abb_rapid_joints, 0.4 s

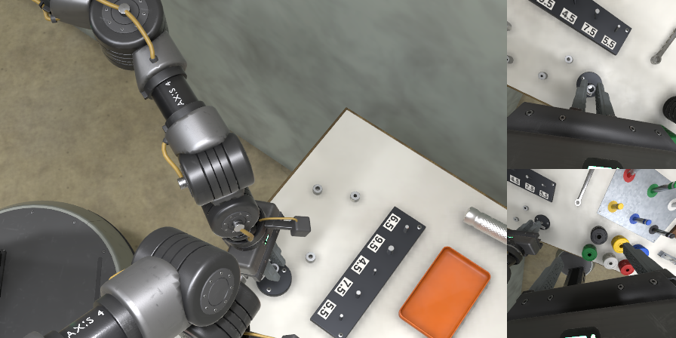R joints -56 139 53 101 -72 22 146, 526 -352 257, 0 0 -100, 0 -100 0, 110. L joints 83 -24 -105 43 -63 -11 136, 595 -157 62, 32 -12 -94, -35 -94 0, 16. Torso joints 750. Camera 578 -591 1262, -1 45 -89, 100 -1 -2
T_ROB_R: MoveAbsJ [-55.8,139.5,53.4,101.1,-72.4,22.4,145.8], vmax, fine, tool0;
T_ROB_R: g_MoveTo 110.0;
T_ROB_L: MoveAbsJ [82.6,-24.0,-104.9,42.5,-63.5,-10.5,136.3], vmax, fine, tool0;
T_ROB_L: g_MoveTo 16.1;
Set_torso [749.5];

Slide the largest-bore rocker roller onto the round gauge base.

T_ROB_R: MoveAbsJ [-56.0,139.4,53.3,101.2,-72.3,22.2,145.8], vmax, fine, tool0;
T_ROB_L: MoveAbsJ [79.0,-23.8,-99.2,39.7,-64.4,-16.3,130.7], vmax, fine, tool0;
T_ROB_L: g_MoveTo 0.0;
Set_torso [750.9];
